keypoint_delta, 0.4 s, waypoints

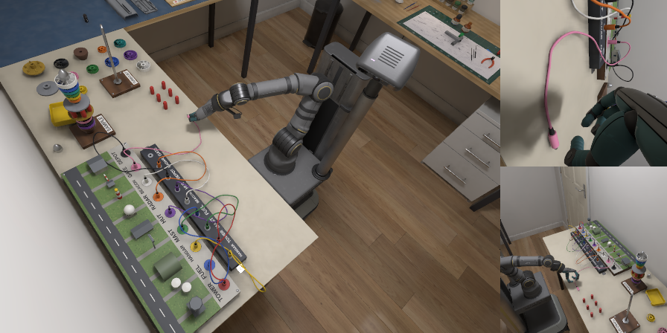R -90 938 817, -46 74 49, -73 0 -68, 8, tips 14 25 91, 15 54 92, 5 36 63. Base. Camera 987, 11 84 53, 99 -13 0

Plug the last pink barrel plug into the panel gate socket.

R475544518507501504500501498t500499500i500500499m500500499
